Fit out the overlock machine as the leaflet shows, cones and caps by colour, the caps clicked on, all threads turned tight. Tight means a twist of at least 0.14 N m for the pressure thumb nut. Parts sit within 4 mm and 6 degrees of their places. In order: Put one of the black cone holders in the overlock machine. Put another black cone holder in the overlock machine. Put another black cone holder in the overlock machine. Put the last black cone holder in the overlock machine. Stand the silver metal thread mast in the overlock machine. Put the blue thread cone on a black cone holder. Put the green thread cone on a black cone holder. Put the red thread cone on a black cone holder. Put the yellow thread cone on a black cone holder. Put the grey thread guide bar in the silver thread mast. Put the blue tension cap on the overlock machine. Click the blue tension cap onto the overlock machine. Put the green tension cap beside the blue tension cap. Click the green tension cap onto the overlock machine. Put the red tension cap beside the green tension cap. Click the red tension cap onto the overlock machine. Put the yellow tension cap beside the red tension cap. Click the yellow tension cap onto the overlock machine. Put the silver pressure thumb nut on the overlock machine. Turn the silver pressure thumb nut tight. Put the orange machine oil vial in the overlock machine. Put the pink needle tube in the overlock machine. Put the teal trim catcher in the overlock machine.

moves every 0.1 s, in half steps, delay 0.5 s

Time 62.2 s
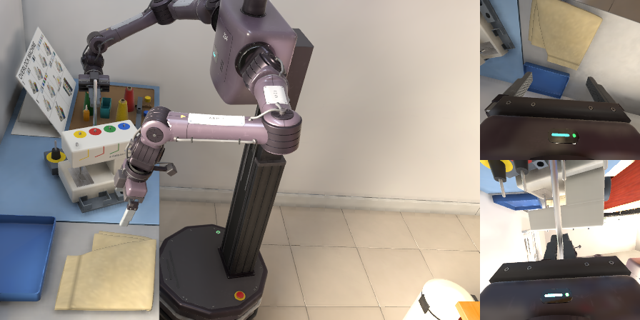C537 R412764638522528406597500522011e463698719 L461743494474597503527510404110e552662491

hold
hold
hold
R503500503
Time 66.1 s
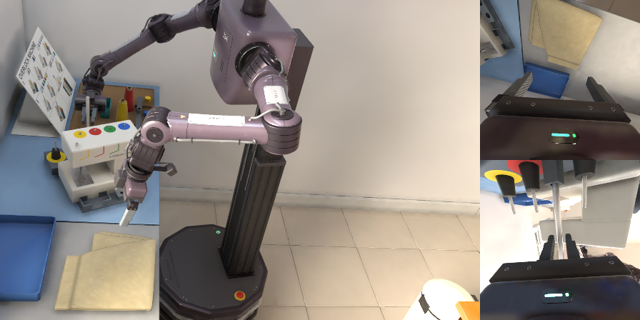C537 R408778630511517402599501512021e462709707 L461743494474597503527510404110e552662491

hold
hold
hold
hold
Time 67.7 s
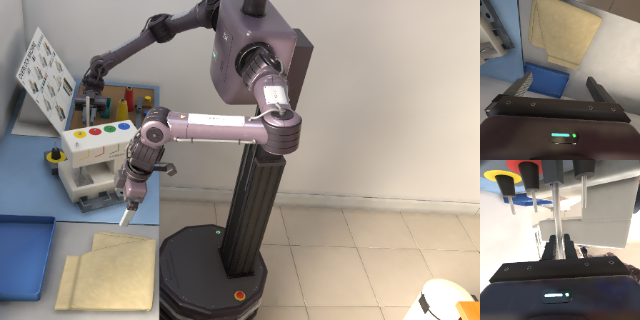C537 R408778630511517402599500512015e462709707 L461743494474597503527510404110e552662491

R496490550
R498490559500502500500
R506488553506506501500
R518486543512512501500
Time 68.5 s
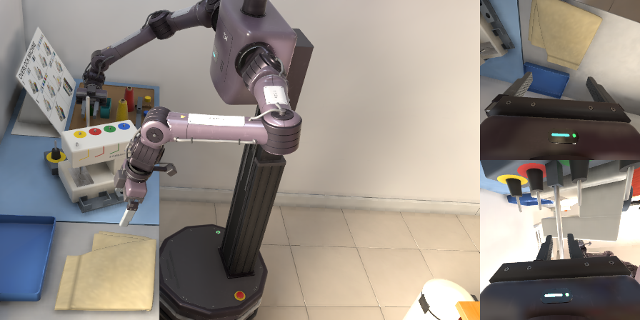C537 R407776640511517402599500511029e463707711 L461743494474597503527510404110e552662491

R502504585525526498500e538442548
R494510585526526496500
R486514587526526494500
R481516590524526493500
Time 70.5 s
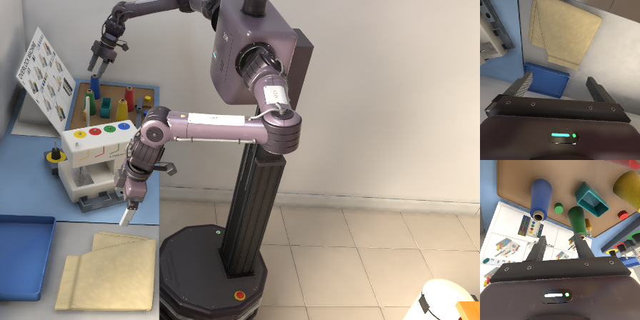C537 R392784730468590470567499426055e481689738 L461743494474597503527510404110e552662491

hold
hold
hold
hold
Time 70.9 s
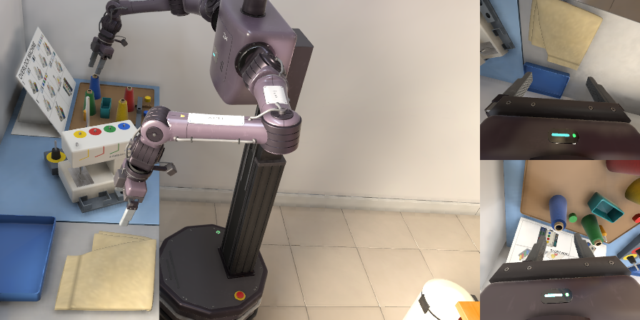C537 R390786739472594479560500420055e476692734 L461743494474597503527510404110e552662491

R503498497
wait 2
R504500499
R504518499
R502540499
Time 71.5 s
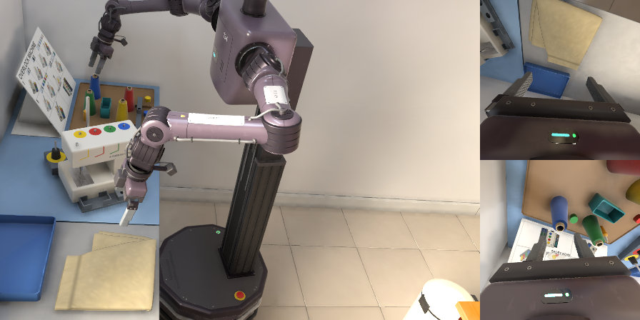C537 R390786740473594480560500420055e475692733 L461743494474597503527510404110e552662491

R503550497
R502550499
R502536500
R502520499
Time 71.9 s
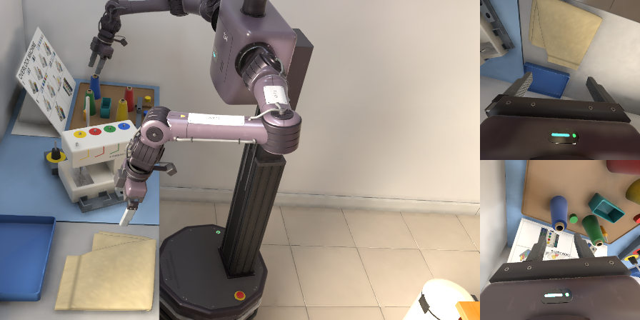C537 R390786739473594480560500420055e475693733 L461743494474597503527510404110e552662491

R504506499
hold
R504498499500500500460
R504498499500500500460
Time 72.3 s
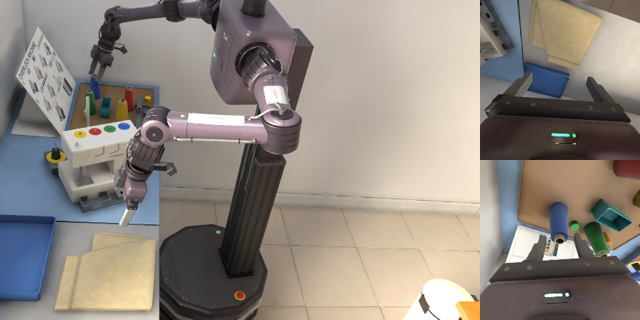C537 R390797739473594479560500420055e470698726 L460743494474597503527510404110e552662491

R504498499500500500460
R504498499500500500460
R502498499500500500462
hold
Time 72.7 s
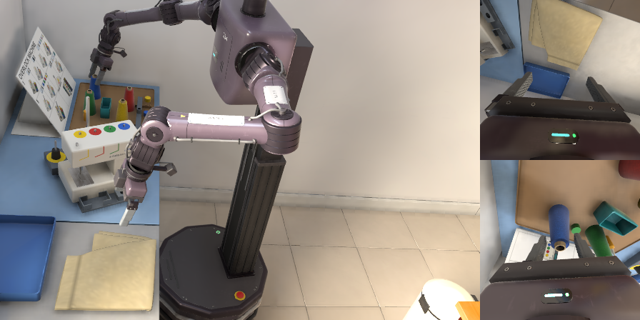C537 R390799739473594480560500420055e469699725 L461743494474597503527510404110e552662491

hold
hold
hold
hold
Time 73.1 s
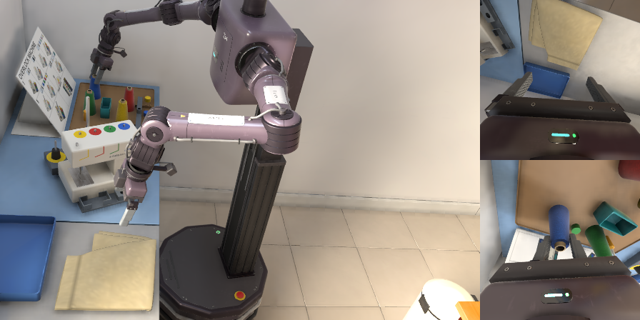C537 R390799739473594479560500420037e469699725 L461743494474597503527510404110e552662491

R505482497
R505462495
R512440484
R520422466500496502500
R527414449500490502500
R532416436498488500500
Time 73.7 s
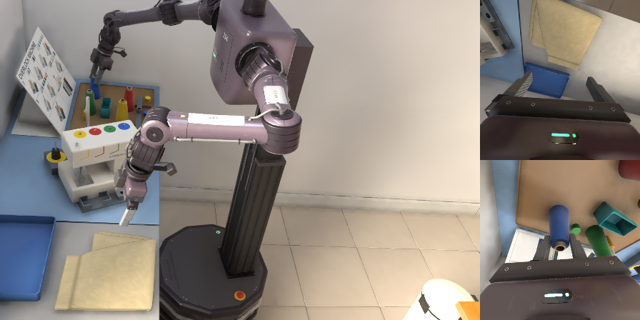C537 R390799739473594479560500420037e469699725 L461743494474597503527510404110e552662491

R534422428498488500500
R535428424500488500500
R538444417500486500500
R544462410498486500500
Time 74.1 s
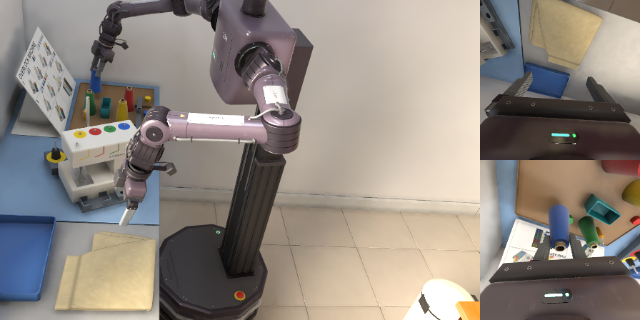C537 R393783733473594479562501422037e481689738 L461743494474597503527510404110e552662491

R545478404498484500500
R546490400498484500500
R546498400500484500500
R546500402500484500500
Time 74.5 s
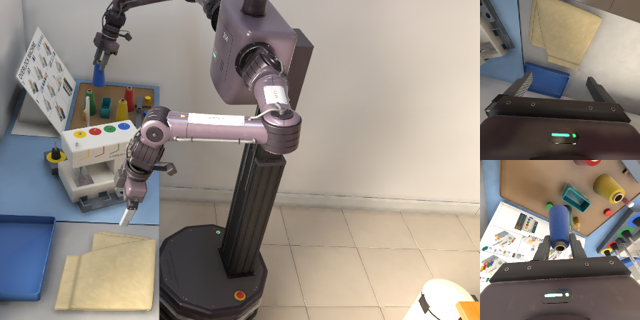C537 R399769718475594477568501427037e486679743 L461743494474597503527510404110e552662491

R546498402500484500500
R548496402498484500500e482530488
R548496402498484500500
R545498404500484500500
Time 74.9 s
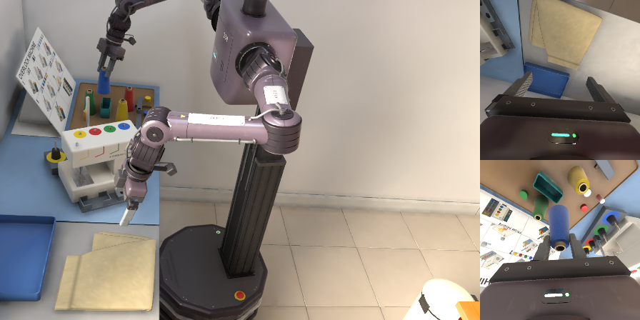C537 R410766694478594474577500436037e488675744 L461743494474597503527510404110e552662491

R547502404500484500500
R545504408498484500500
R537510422500486500500
R531514439500490500500
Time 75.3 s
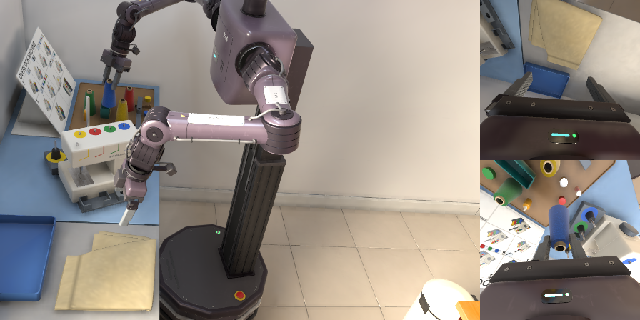C537 R419765675481594471584500445037e486679743 L461743494474597503527510404110e552662491

R522512458500494500500
R515508473500496500500
R509504488
hold
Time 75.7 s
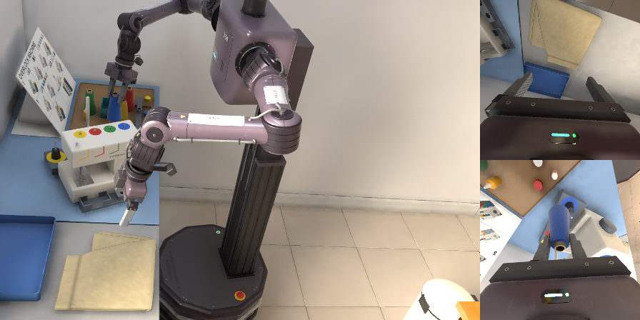C537 R428766654485594469590500456037e480690737 L461743494474597503527510404110e552662491

hold
hold
hold
hold
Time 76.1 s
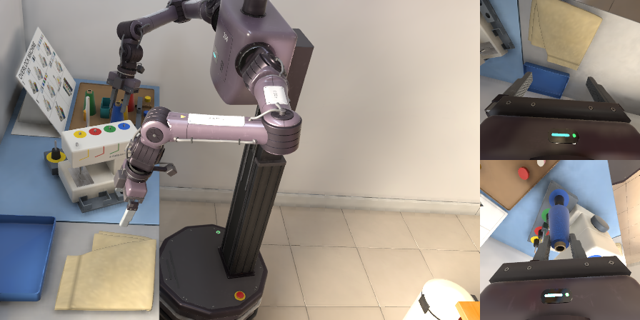C537 R432769645486594469592500460037e477698732 L461743494474597503527510404110e552662491

R499500506
hold
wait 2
R504512501
R506528501
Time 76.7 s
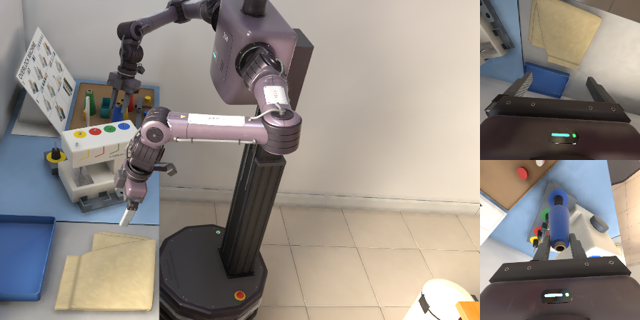C537 R432769645486594469592500460037e477698731 L461743494474597503527510404110e552662491

R506544501
R504556501
R502562500
R501558502
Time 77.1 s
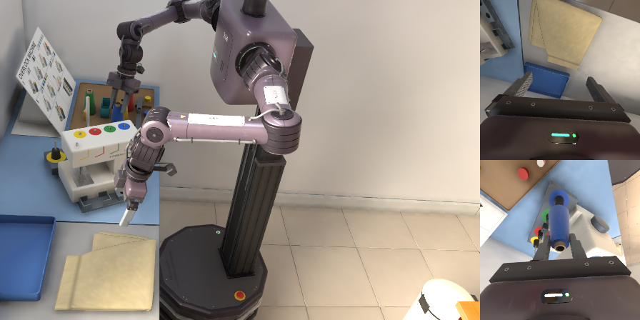C537 R431770645486594469592500460037e477698732 L461743494474597503527510404110e552662491

R501542502
R503528503
R502516500
R502510500500500500514
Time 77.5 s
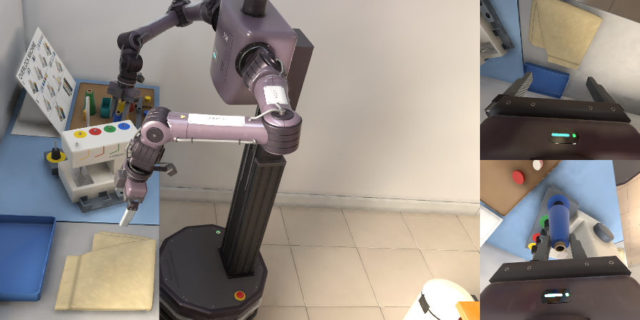C537 R432783645487594469592500460037e479702730 L461743494474597503527510404110e552662491

hold
hold
hold
hold
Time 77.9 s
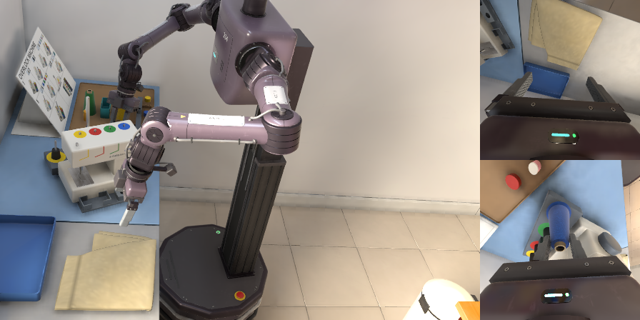C537 R432790645486594469592500460037e480705729 L461743494474597503527510404110e552662491

hold
hold
hold
R501478502
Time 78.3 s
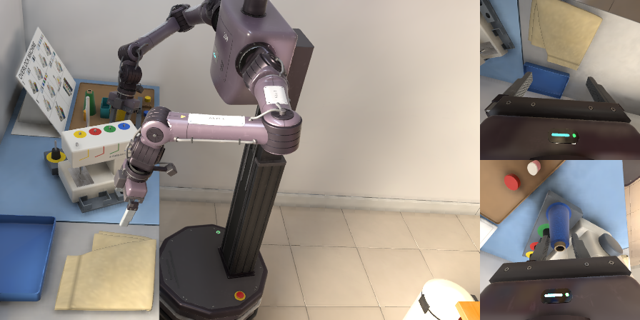C537 R432791645487594469592500460051e480705729 L461743494474597503527510404110e552662491

R499456506
R484440523498506501500
R470438546498512500500
R457458568500516500500
R448484582500518500505
R444504587500520500500
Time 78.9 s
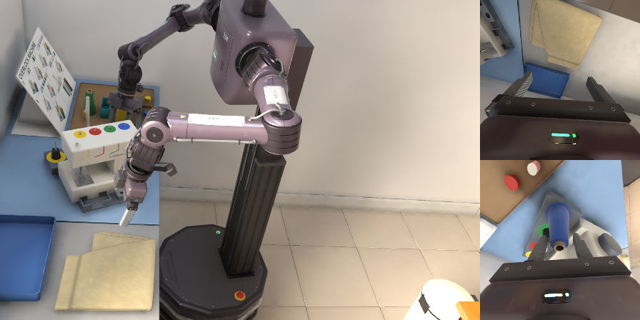C537 R432787645486594469592500460051e479703730 L461743494474597503527510404110e552662491

R442512587500522500500
R442514587500522500500
R444516587500520502500
R444516587500520502500
